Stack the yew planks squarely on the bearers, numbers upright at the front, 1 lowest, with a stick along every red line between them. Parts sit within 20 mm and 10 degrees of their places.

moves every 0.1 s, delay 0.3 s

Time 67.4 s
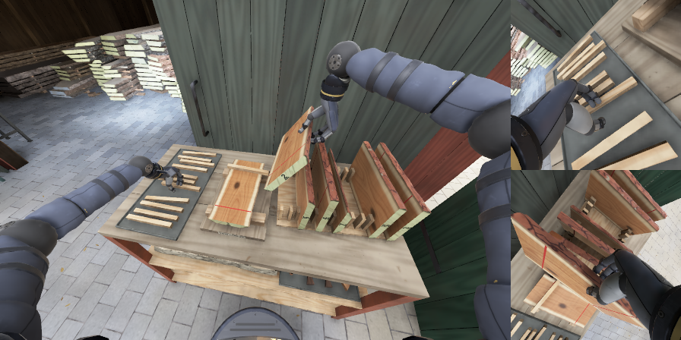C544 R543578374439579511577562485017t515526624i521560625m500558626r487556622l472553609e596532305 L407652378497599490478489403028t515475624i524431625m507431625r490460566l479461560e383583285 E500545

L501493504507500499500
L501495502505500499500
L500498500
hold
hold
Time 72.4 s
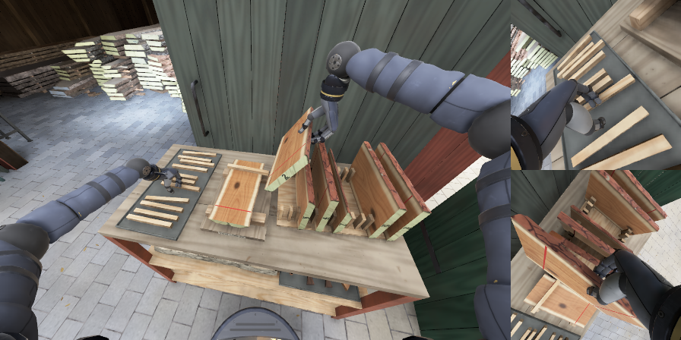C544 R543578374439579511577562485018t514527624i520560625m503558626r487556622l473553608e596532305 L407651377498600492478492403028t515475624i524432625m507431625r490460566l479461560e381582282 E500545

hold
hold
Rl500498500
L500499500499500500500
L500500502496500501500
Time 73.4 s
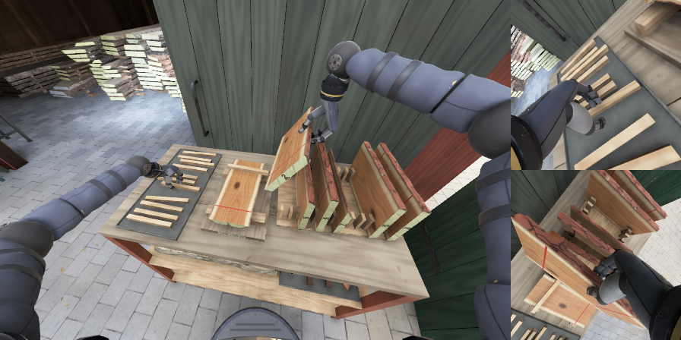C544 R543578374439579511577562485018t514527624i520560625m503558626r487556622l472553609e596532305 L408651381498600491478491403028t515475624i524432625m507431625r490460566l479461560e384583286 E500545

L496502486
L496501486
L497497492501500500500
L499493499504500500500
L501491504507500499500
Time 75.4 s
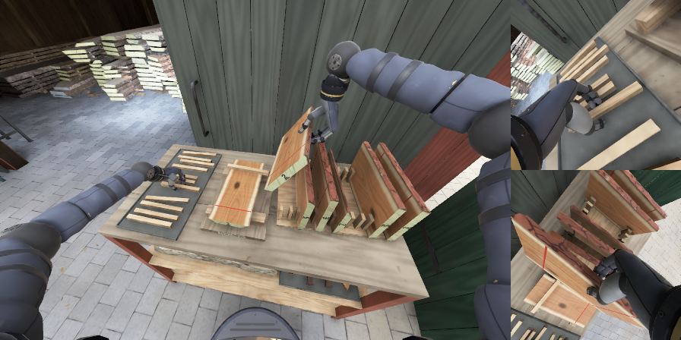C544 R543578374439579511577562485018t514527624i520560625m503558626r487556622l472553609e596532306 L408655383500600500478500403027t515475624i524432625m507434624r490460566l479461560e385585285 E500545

L499503498i500504500m500503501
Lt500496500i500504500m500503501
Lt500496500i500504500m500503501
Li500504500m500504500
L499502497t500501500i500505500m500499500
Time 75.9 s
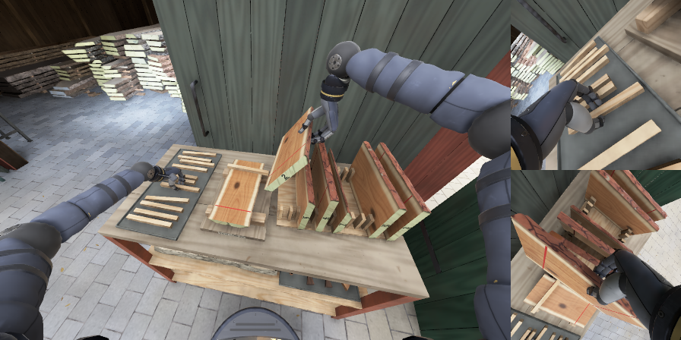C544 R543578374439579511577562485018t514527624i520560625m503558626r487556622l472553609e596532305 L408655383500600500478500403018t515471624i524436625m506438625r490460566l479461560e385585285 E500545

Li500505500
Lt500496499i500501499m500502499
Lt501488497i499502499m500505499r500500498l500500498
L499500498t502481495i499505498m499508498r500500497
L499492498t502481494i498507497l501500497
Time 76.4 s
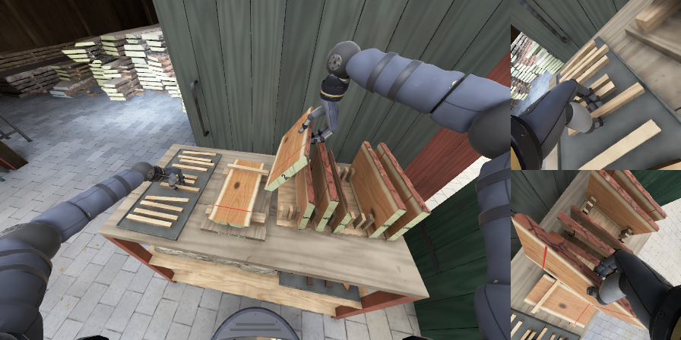C544 R543578374439579511577562485018t514527624i520560625m503558626r487556622l472553609e596532305 L408655383500600500478500403016t515471624i524441626m506439625r490460566l479461560e385585285 E500545

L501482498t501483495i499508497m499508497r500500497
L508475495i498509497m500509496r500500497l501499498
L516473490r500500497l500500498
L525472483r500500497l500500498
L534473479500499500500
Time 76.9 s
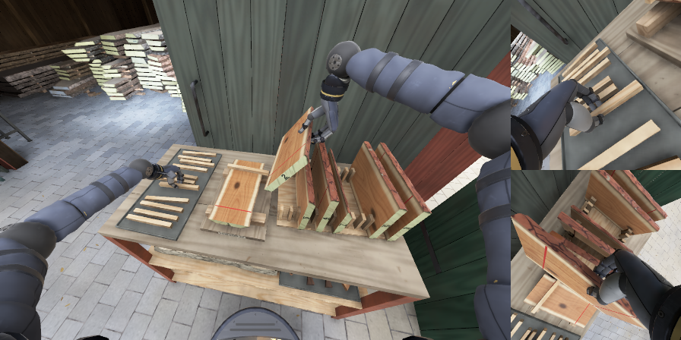C544 R543578374439579511577562485018t514527624i520560625m503558626r487556622l472553609e596532305 L410649382499600499478499403013t515468624i524440625m506440625r490460562l479460556e383583283 E500545

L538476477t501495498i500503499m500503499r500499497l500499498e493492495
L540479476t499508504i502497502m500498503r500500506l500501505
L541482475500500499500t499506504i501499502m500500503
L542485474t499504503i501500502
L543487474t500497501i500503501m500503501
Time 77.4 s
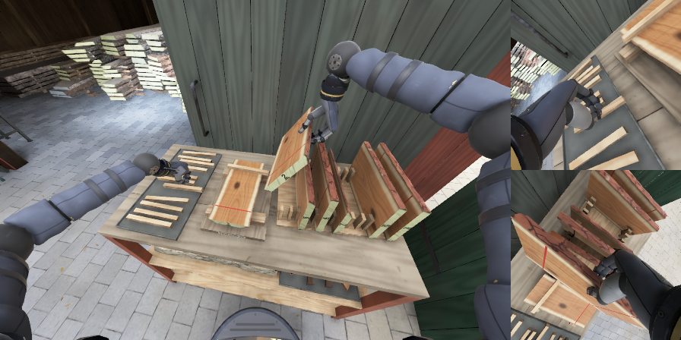C544 R543578374439579511577562485018t514527624i520560625m503558626r487556622l472553609e596532305 L428636371499600499479499402000t516457621i523446624m506447623r491460560l479460554e378579281 E500545

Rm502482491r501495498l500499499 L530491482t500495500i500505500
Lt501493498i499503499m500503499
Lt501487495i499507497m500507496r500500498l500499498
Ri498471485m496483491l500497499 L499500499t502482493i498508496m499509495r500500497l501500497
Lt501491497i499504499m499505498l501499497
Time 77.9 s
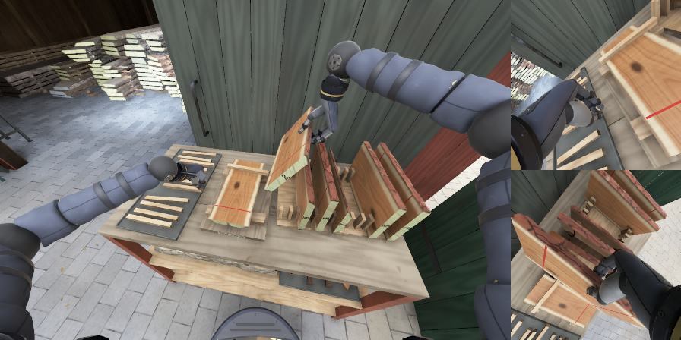C544 R543578374439579511577562485018t515526624i521559625m509559626r487557622l472553609e595532305 L444630361500600500479500402000t515458625i524448626m506449626r490460566l479461559e380580282 E500545

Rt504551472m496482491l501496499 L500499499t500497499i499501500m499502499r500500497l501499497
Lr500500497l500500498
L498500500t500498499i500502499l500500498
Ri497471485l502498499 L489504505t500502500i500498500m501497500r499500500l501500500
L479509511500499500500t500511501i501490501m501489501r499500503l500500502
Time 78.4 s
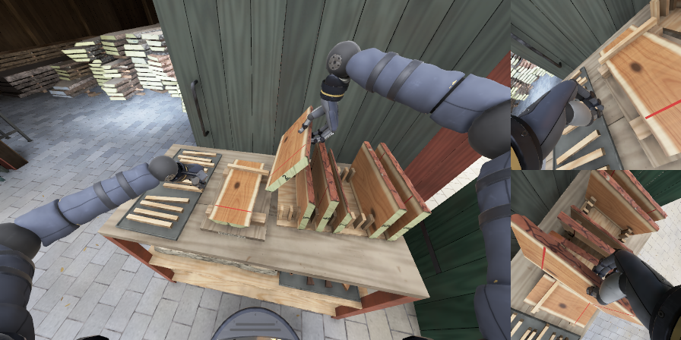C544 R543578374439579511577562485018t515526624i522560625m503558626r487557622l472553609e596532305 L444630362500600499479499402000t515457624i523448625m506449625r491460561l479460555e380580282 E500545

L470513516t500516501i502484501m500483501r500500504l500502503
L464515519501498500500t500515500i500486500m500485500r500499503l500501503
L462516521501498500500r500500502
L462517521501498500500r500500502l500500501
L463518520l500500501
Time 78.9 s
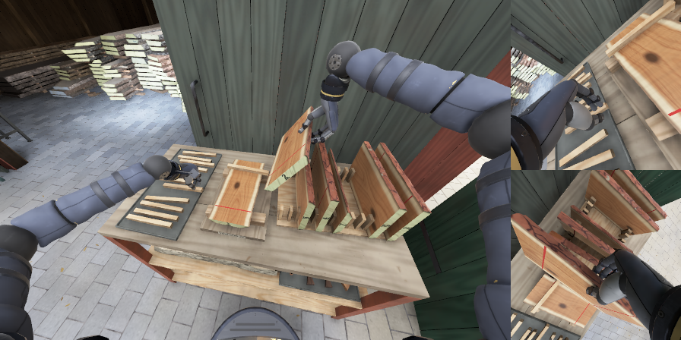C544 R543578374439579511577562485018t515526624i522560625m502558626r487556622l473553609e596532305 L432636369500600499481499402021t515471625i525435626m506434626r490460564l479462557e379580280 E500545

L466519519501498500500
L473518515l500499501
L482516509
L491509504500499500500
L497503500
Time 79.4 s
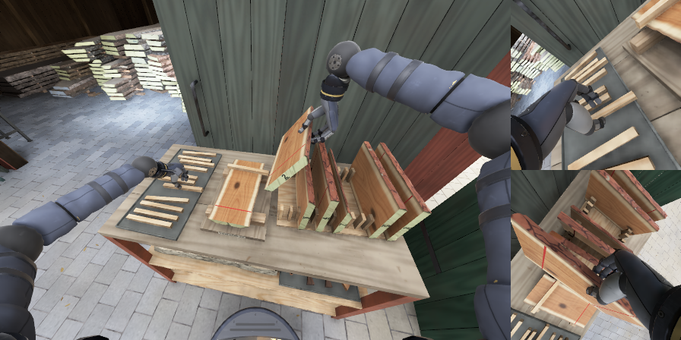C544 R543578374439579511577562485018t515526624i522560625m502558626r487556622l473553608e596532305 L414646380500600500484500401028t515475624i524432626m506431625r490460566l479461559e381583282 E500545

hold
hold
L502506498501501500500
L503514498
Rt503551472m503482491l500497499 L503517498500501500500
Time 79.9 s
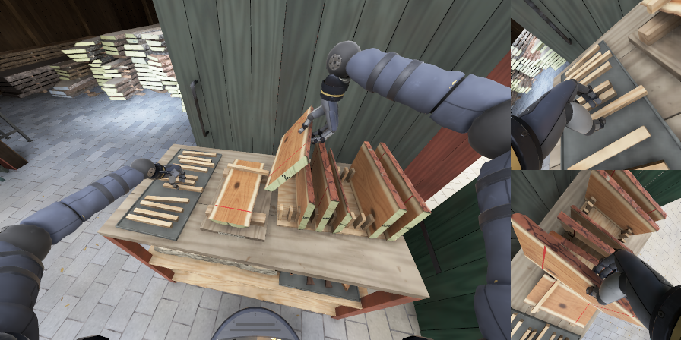C544 R543578374439579511577562485018t515526624i522560625m502558626r487556622l473553609e596532305 L411649381500600500484500401028t515475624i524432626m506431625r490460566l478461559e382584283 E500545

L501514499
L500508499
Rm505482490 Le500498501
hold
hold
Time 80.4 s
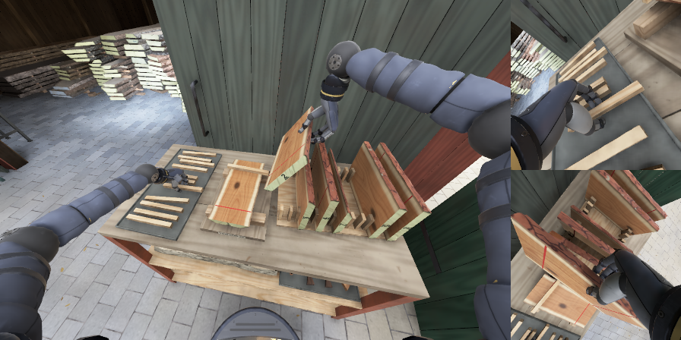C544 R543578374439579511577562485017t515526625i522560625m500558626r487556622l472552608e596532305 L412655381500600501483501401027t515475624i524432626m506433624r490460566l478461559e384586283 E500545

Lt500497500i500505500m500502501
L500502498t500496500m500503501
Li500506500
L499502498t500496501i500506500m500504501
Li500506500m500504501
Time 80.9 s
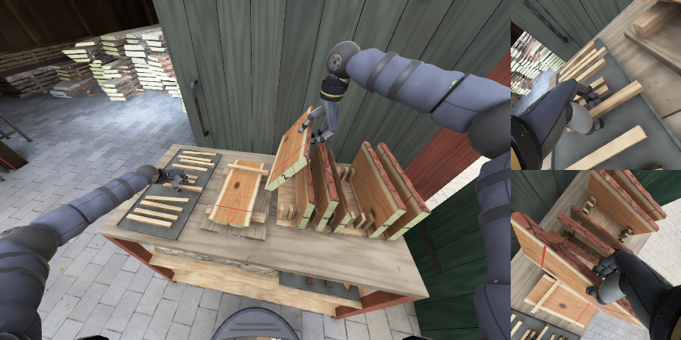C544 R543578374439579511577562485018t516526625i522560625m503558626r487556622l473552608e596532305 L412655381500600501483501401022t515473624i524435626m506435625r490460566l478461559e384586283 E500545

Lt500496500i500506500m500504501
Rt501551472m502482491l501498499 Li500502499m500500499
Lt501489496i499504498m500502498r500499498l501500499
Lt501482494i498507497m500505497r500500497l501500497
Rm497484492l501497499 L500500499t502481494i498508497
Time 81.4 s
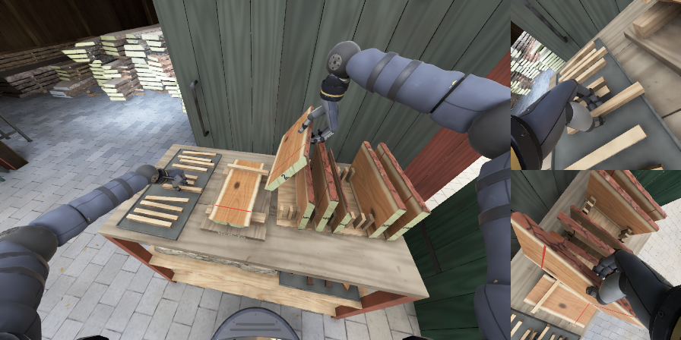C544 R543578374439579511577562485018t516526625i522560625m504558626r487556622l473552608e596532305 L412655381501600501483501401015t515471625i524441626m506440626r490460566l478461559e384586283 E500545

L500491499i498509497m499507498r500500497
L502481498r500500497l501500498
Rm500483491l502497499 L509472494t502484495m499508497l501500498
L518469488r500500497l500500498
Rm502482490 L529469482l500500498
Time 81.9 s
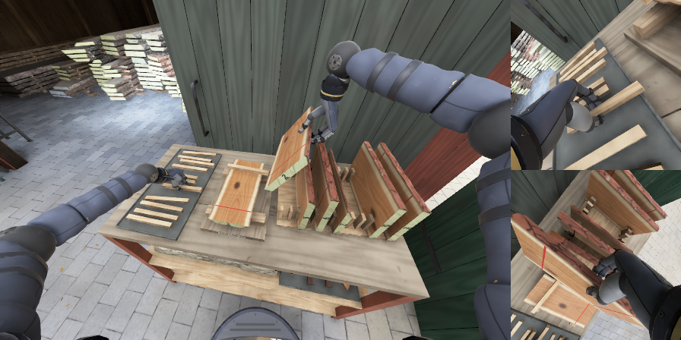C544 R543578374439579511577562485018t515526624i522560625m504558626r487556622l473553608e596532305 L413652380500600500483500401013t515468624i523440626m506440625r490460562l479461556e383584283 E500545

L536470478500501500500
L541474476t501483495r500499498l500499498
Ri497470485m505481490 L543478475
L545482474e503499505
L545484473r499499498l500499499
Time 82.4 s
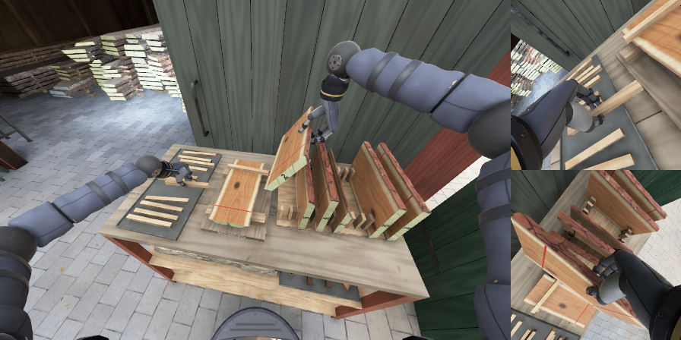C544 R543578374439579511577562485017t515526625i522560625m500557626r487556622l473552608e596532305 L429636371500600501482501402013t515468624i523440626m506440625r491460559l479460553e379581280 E500545

Rm500483491l501497499 L545487472
Rm499484492 L546490472499501500500
L546493472r500498499l500499499
Ri497470484m502482491 L546496472
L546500471500501500500
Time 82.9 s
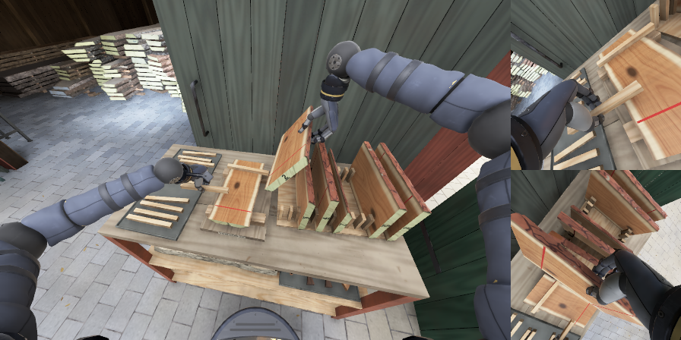C544 R543578374439579511577562485018t515526625i522560626m503558626r487556622l473553609e596532305 L453629357500600500482500402013t515468624i523440626m506440625r490459556l478459552e383583284 E500545

L545504472e525514515
L536510478e522513512
L525515485
L512519491
L503519496
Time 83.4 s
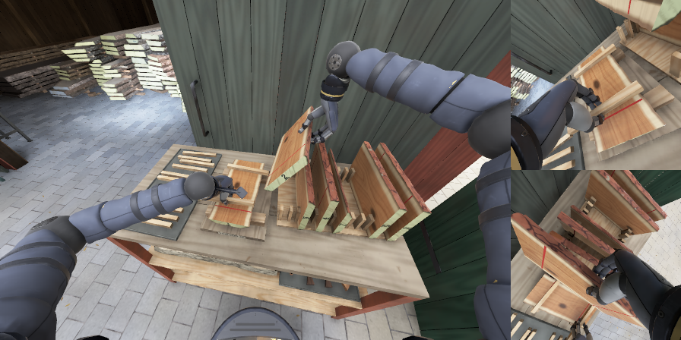C544 R543578374439579511577562485018t515526625i522560626m504558626r487556622l473553609e596532305 L477630343500600500481500402013t515468624i523440626m506440625r490457556l478458551e395590292 E500545

L500512498
hold
L500499499
hold
hold
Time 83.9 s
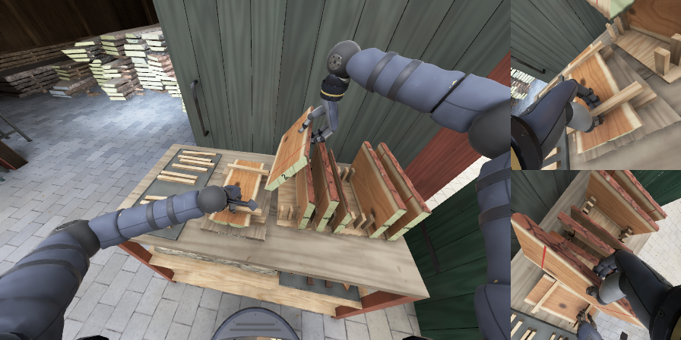C544 R543578374439579511577562485018t515526625i522560626m504558626r487556622l473553609e596532305 L480638341500600500481500402013t515468624i523440626m506440625r490457556l478458551e398595291 E500545

hold
Lt500492498i500505499m500504499
L499498499t501500500i500501500m500501500
L500497499t500501500i500498500m500498500
R499497498 L500495499t500502500i499497500m500497500
R489499497 L498485499t500503500i500496500m500496500
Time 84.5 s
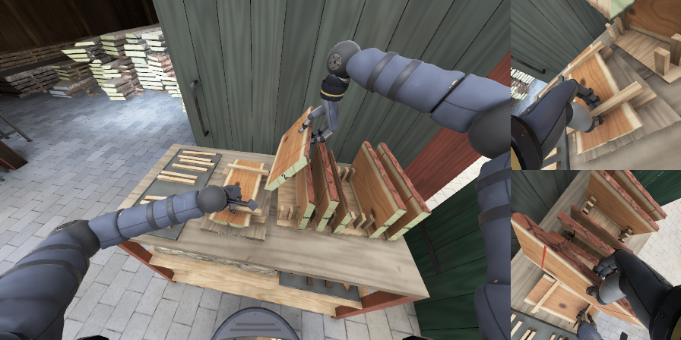C544 R543578374439579511577562485018t515526625i522560626m504558626r487556622l473553609e596532305 L480637341500600500481500402014t515469625i524440626m506440625r490457556l478458551e398594291 E500545

R477502496 L493476500t500506500i500493500m500494500r500501502l500501501
R467504494 L476479503t500504500r500503503l501503503
R461505494 L457488505m500496500r500502506l500501504e466479483
R455506494 L447497507500501500500r500501504l500501503
R451508493 L445503508r500500503l500499504
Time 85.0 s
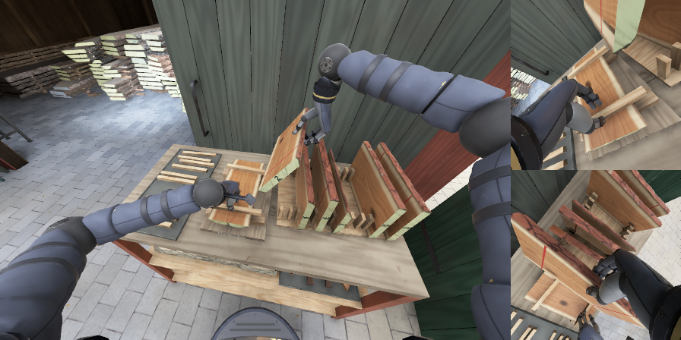C544 R534580373439579511577562485018t515526625i522560626m504558626r487556622l473553609e591532307 L476629342500600500481500402027t515475625i523433626m506433625r490459557l478459552e394591291 E500545

R451509492e469501512 L446507508r500499504l501501504
R452509493e467500511 L447510507l501501504
R453509493e466502510 L447511507r500500502
R455510493 L447513508r500500502
R460511493 L448515508r500501501
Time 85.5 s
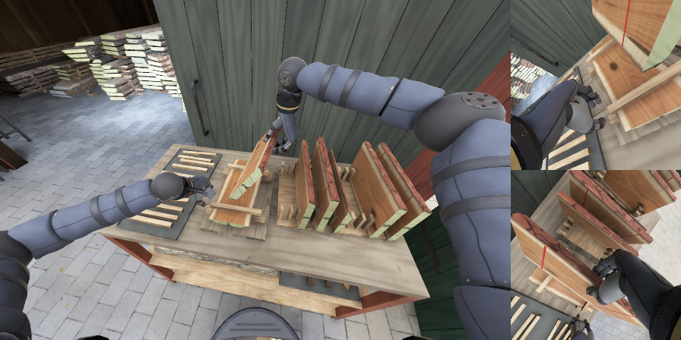C544 R508586370440579511578561485018t515526625i522560626m504558626r487556622l473553609e576534314 L447631347500600500480500402029t515475625i523431626m506432625r490459564l479461558e376580275 E500545

R467511495 L448516507
R476512496m501483491l503497499 L450519507
R485511496 L454521507
R493505498 L463522505
R499500499t501551472m503482491 L474520503
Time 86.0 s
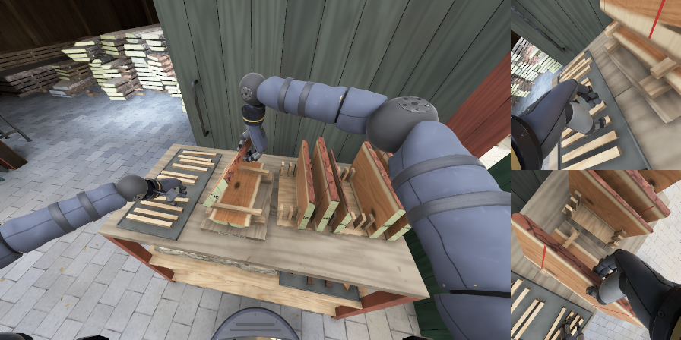C544 R488594368439579511577562485018t515526625i522560626m503558626r487556622l473553609e560538317 L419640352500600500480500402029t515475625i523431626m506432625r490460566l479461559e368573263 E500545

L487512501
hold
Ri498469483m504481490l501498499
hold
L500499499500501500500
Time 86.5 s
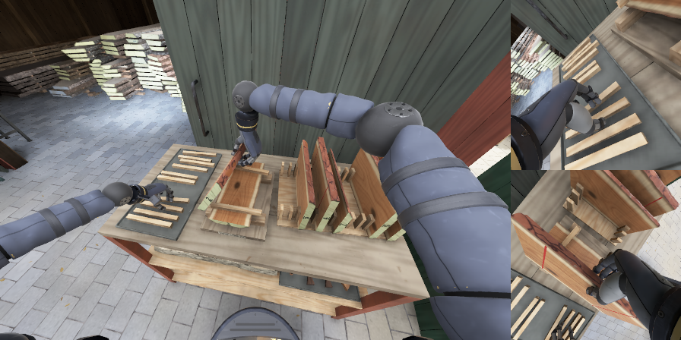C544 R485597367439579511577562485018t515526625i521560626m501558626r487556622l474552609e558539317 L406649354500600500480500402029t515475625i523431626m506432625r490460566l479461559e367574262 E500545

Rm502482491l500497499 L500499499
R501496499
R502496499
Rm504481490l501499499
hold
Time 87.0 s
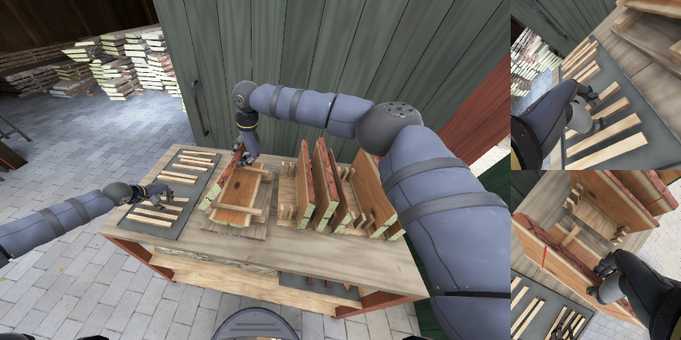C544 R485596367439579511577562485017t515526624i520560625m501558626r487556622l473552609e558539317 L406649354500600500479500402029t515475625i523431626m506432625r490460566l479461559e368574262 E500545

hold
R501500499503495501500 L500507499
R503504499505491501500 L501514499
R505511499505492505500m505480489r501496499l501498499 L501516499
R508517499505494511500e528512500 L501514499
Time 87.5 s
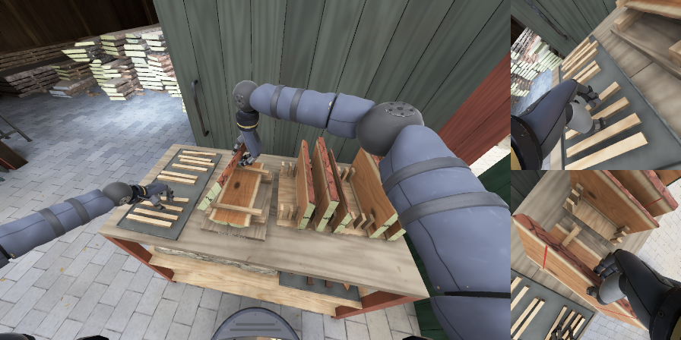C544 R486597368439579511578562488017t515526624i520560625m500557626r487556622l473552608e559539318 L406650354500600500479500402029t515475625i523431626m506432625r490460566l479461559e368574262 E500545

R512520498504497514500 L501509499
R516521496503499515500t501551472m502482491l500498500 Lm501498501
R517522496502500515500 Lm501497501
R518521497502500516500 Lm501496502
R518520497502501517500
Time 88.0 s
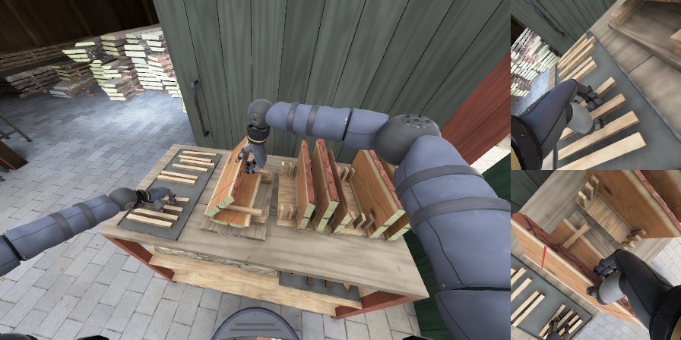C544 R490607367426567510567574500018t515526624i520560625m504558626r487556622l473553608e573547317 L406655354500600501479501402027t515475625i523431626m506434624r490460566l479461559e369577263 E500545

R519522496502501518500 Lm500495502
R519525496501501517500m501483492r500494498l500498499e532527483 Lm500494502
R519529496500501515500
R516530496498502511500
R513527497497502508500 Lm500494502
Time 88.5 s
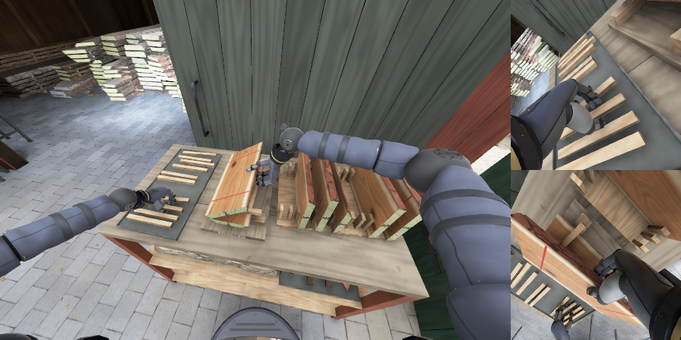C544 R499619366410541513542591503018t514526624i520559625m504558626r487557622l472554609e592562309 L406656354500600501479501402028t515475625i523431626m506434625r490460566l479461559e369577263 E500545

R507517498i499470484m501482490r502492497l503494498
R503507499498500500500
Rt505550473r502490496l504491497 Lm501494501
Rm504480488
R500503499498500497500t503541482i499477489m504483491r501493497l502494498 Lt500494500i501506500m500502501
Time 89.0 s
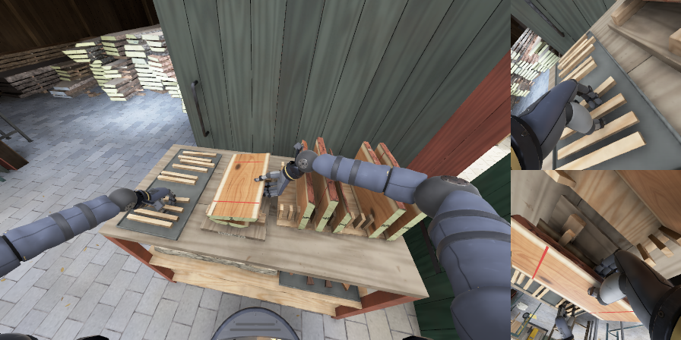C544 R503629365405528515529596501017t511527624i520559625m501558627r487558623l471558610e598572304 L406656354500600501479501402028t515475625i523431626m506432626r490460566l479461559e369577263 E500545

R499504499t500515496i500492497m502495498r500498499l501498499 L500502500m500504500
R499505499t499500500i499501500m499501500r500501500l500501500 Lt500494500i500507500m500505500
R498506499498500499500t500499500i499503500m499503500r500503500l500502500 L500502499t500494499i500507499m500506499
R498506499498500499500t500498500i499503500m499503500r501503500l500503500 Lt500495500i500507500m500505500
R499504500498500499500t500497499i500503499m499503499r501504499l500503500 Lt500499499i500502499m500504500
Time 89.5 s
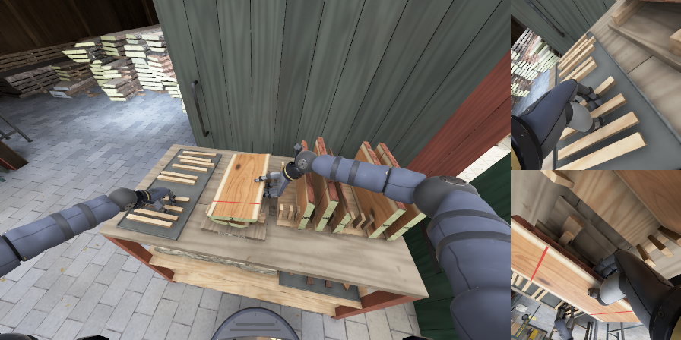C544 R504631364406530515530595499020t511525624i521560626m502559627r486559623l471560610e598572304 L406656354500600501479501402019t515470625i524437626m506435625r490460566l479461559e368577263 E500545

R499502500498500500500t502492499i500511499m500513498r500516499l500510499 Lt500496499i499503499m499500500
R499501500498500500500t503492500i500517499m502516497r500515498l501515498 Lt501489496i498506497m500502498r500500499l500500499
R499500500t503495501i500517499m503516497r501512497l502513498 Lt502482494i498508497m500505497r500500497l500500497
R499500500t502499501i500508500m502507499r501504498l501510498 Lt502481494i498509497m500506497l501500497
R500501500499501499500i500498500m502499500r501500500l501502499 Lr500500497
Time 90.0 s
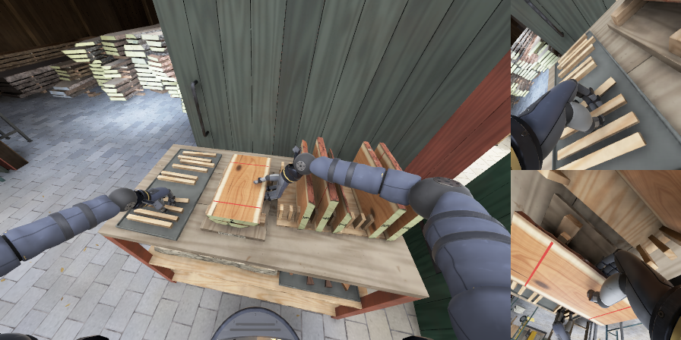C544 R503633364406530514530595497040t513518624i521573625m501573625r487574623l471574610e596573304 L406656354500600501479501402014t515469625i524440626m506439625r490460565l479461559e369577263 E500545

R506503499498500496500i500495501m501496501r500498501l500498500 Lt502483495i499510497r500500497l501499498
R514503497498500492500t501501500m501496501l500496501 Ll500500498
R521499496499501490500 Lr500500497l500500498
R523494496499501491500 Lr500500497l500500498
R513486498499502493500e506481501
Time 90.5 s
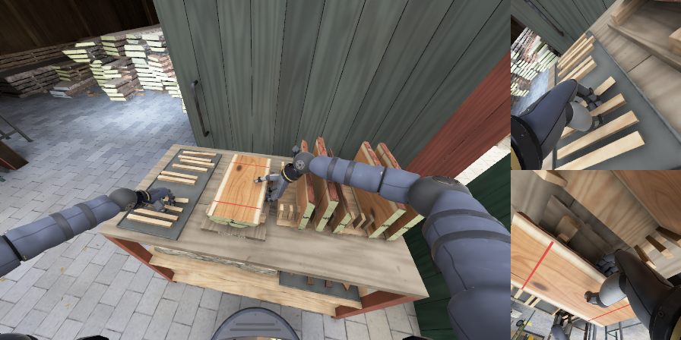C544 R506634364408537514536593494045t515517625i521576625m504577625r488577622l473580609e597572305 L406656354500600500479500402013t515468624i524440626m507439624r490460561l479460555e369577263 E500545

R501482499499503496500 Li498509497r500499498l500499498e500498502
R489486502499502498500
R484495503
R488499503 Lr499499499l500499499
hold
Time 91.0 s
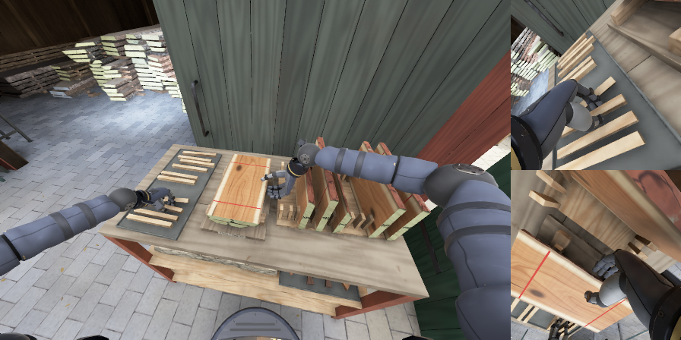C544 R510628363413547517546588491043t515517625i521576625m504576625r488576622l473579609e598564306 L406656354500600500479500402013t515468624i524440626m507439624r491459558l479460552e369576264 E500545

hold
Lr500499499l500499499
Rm500499500
Ri500498500
hold
Rm500498500
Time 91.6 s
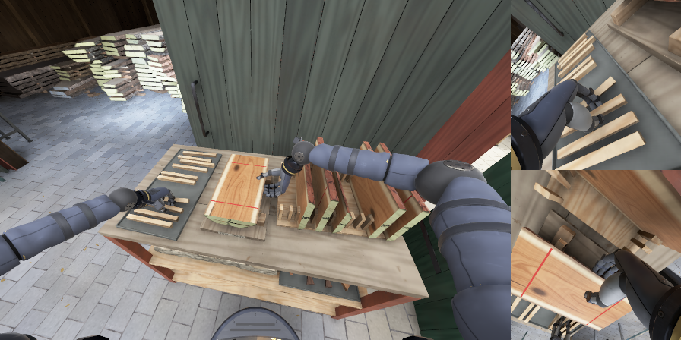C544 R507628364413547516546588491044t515518625i521576626m504577625r488576622l473579609e596564307 L406656354500600500479500402013t515468624i524440626m507439624r490458556l478458551e368576264 E500545

hold
hold
hold
hold
Ri501498499
hold
Ri501497499
Ri500498500m500498499
hold
hold
hold
Lt503483495r500499500
Ri499499500
hold
hold
Rm499498500
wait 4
Rm501499500
hold
Ri500499501
hold
hold
Ri500499500
hold
Ri500499499
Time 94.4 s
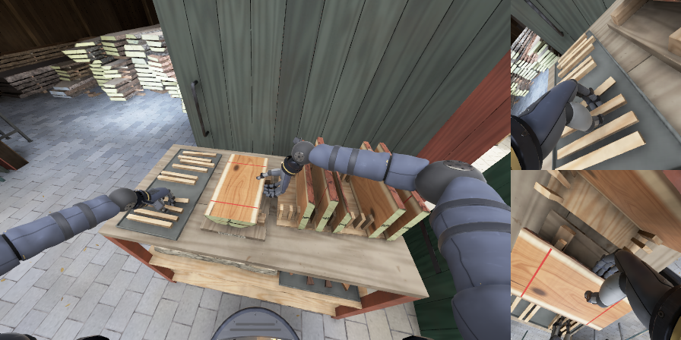C544 R507628364413547516546588491043t515518625i521575625m504575625r488576622l473579609e596564307 L406656354500600500479500402013t515468624i524440626m507439624r490457556l478458551e369576264 E500545

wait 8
Lt504483494m499506498
hold
hold
hold
hold
hold
Rm500500501
hold
Ri501500500
hold
Rm500499499
hold
Ri499500500
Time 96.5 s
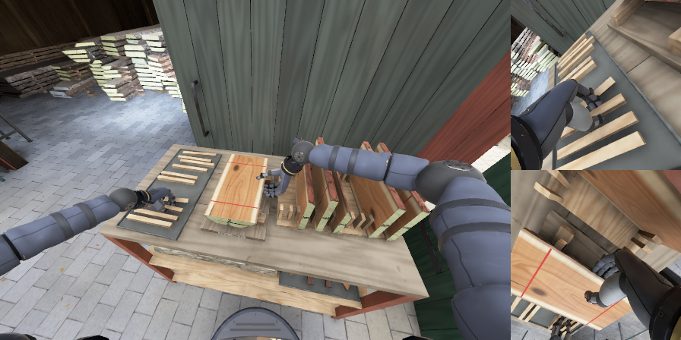C544 R507628364413547516546588491043t515518625i522576625m504576625r488576622l473579609e596564307 L406656354500600500479500402013t515468624i524440626m506439625r490457556l478458551e368576264 E500545

hold
R502498499500500498500t500504500i499498500r500494500l500494500 L500497500
R507493499499500493500t500508499i500496500m500498500 L500487500
R510488498498500488500t500508499m500498500r500497500l500497500 L503478502
R508483498497500484500t500508498i500495499m500497499 L510473505t502483494i498510496
R510475498497500484500t500503500i500497500m500499500 L520470508
R519464500497500486500t501518496i500490498m500494499 L529468512
R528460499497500487500t500495502i500501501m500499501 L535468515
